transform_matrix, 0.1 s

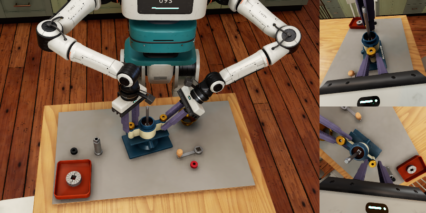R 464 -132 149, 0 0 -100, 73 -68 0, 37. L 425 -7 105, 22 -72 -66, -96 -29 0, 22. Base. Camera 1342 -95 1254, -66 5 -75, 4 100 3
right matrix: 0.682 0.731 0.002 0.464 0.731 -0.682 -0.004 -0.132 -0.002 0.004 -1.000 0.149; gripper: 0.037
left matrix: 0.194 -0.956 0.219 0.425 -0.633 -0.292 -0.717 -0.007 0.750 0.001 -0.662 0.105; gripper: 0.022
base: 0.000 0.000 0.000

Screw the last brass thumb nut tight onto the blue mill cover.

right matrix: 0.634 0.774 0.002 0.464 0.774 -0.634 -0.003 -0.132 -0.001 0.004 -1.000 0.149; gripper: 0.000
left matrix: 0.199 -0.955 0.221 0.425 -0.629 -0.297 -0.718 -0.007 0.752 0.004 -0.660 0.105; gripper: 0.000
